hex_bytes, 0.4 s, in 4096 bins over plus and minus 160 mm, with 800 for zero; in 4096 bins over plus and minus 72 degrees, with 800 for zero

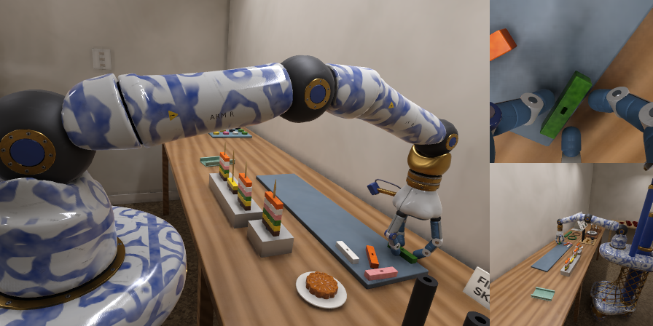R 384 351 553, 2 100 0, 93 -2 35, 34, tips 0 -25 147, 21 13 146, -22 12 146. Base. Camera 383, 2 31 95, 100 -7 0

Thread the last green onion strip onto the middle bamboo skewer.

8007FF80A800800800D198008408007DF7E78018347E5801800800800
